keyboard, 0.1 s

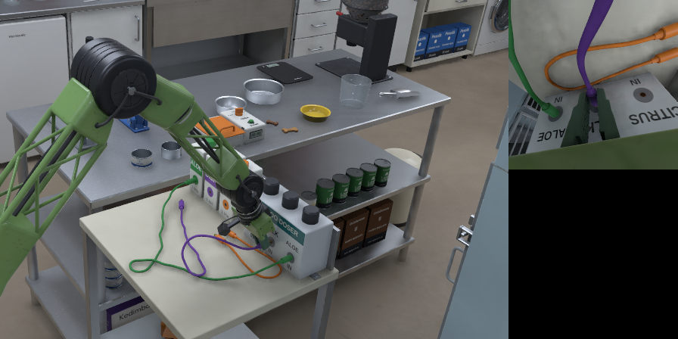R 112 1007 1379, 33 91 25, -61 0 79, 14. Base. Camera 1053, 4 49 87, 100 -9 0

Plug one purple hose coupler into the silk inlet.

> d4 w3 x14
